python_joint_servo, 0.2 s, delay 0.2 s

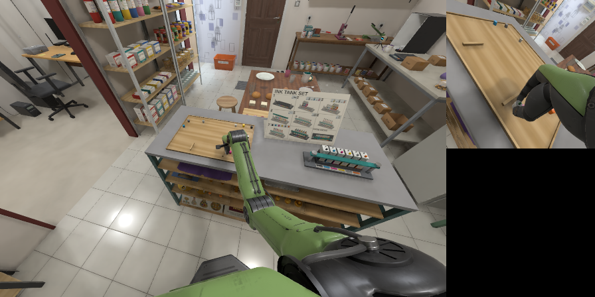R joints 29 -1 79 -71 -1, 646 -148 60, 1 0 -100, 100 2 1, 3, tips 15 34 124, 16 60 125, 7 44 70, -10 40 62. Torso joints 790. Base. Camera 126 -17 683, 65 -14 -75, -21 -98 0
arm.servo_j([0.514, -0.011, 1.383, -1.246, -0.013])
arm.gripper.move(0.003)
arm.move_thumb(0.015, 0.034, 0.124)
arm.move_index(0.016, 0.060, 0.125)
arm.move_middle(0.007, 0.044, 0.070)
arm.move_ring(-0.010, 0.040, 0.062)
torso.move(0.790)
base.move(0.000, 0.000, 0.000)

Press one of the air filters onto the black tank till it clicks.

arm.servo_j([0.542, 0.021, 1.387, -1.315, 0.032])
arm.gripper.move(0.000)
arm.move_thumb(0.015, 0.040, 0.123)
arm.move_index(0.017, 0.054, 0.123)
arm.move_middle(0.007, 0.044, 0.066)
arm.move_ring(-0.010, 0.041, 0.059)
